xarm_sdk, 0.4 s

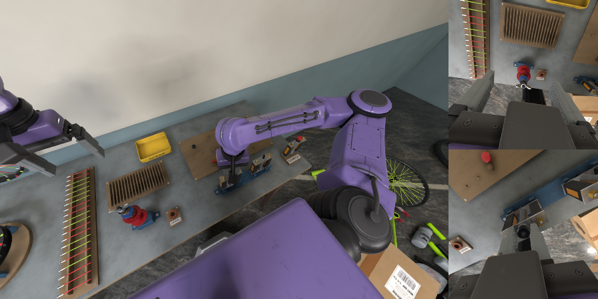R 325 -167 127, 0 1 -100, -31 -95 0, 25. L 443 201 312, 0 0 -100, 0 -100 0, 94. Base. Head -27 55. Camera 115 -33 619, 52 -26 -82, -45 -89 0
right.set_servo_cartesian([325.5, -167.3, 127.3, -179.8, 0.4, -18.0])
right.set_gripper_position(226)
left.set_servo_cartesian([442.6, 201.1, 312.1, -180.0, 0.0, 0.0])
left.set_gripper_position(850)
base.move(0.0, 0.0, 0.0)
head.move(-26.9, 54.6)

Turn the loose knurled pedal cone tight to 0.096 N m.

right.set_servo_cartesian([325.9, -167.4, 128.4, -179.4, -0.1, 44.5])
left.set_servo_cartesian([442.6, 201.3, 312.1, -180.0, 0.0, 0.0])
base.move(0.1, 0.0, 0.0)
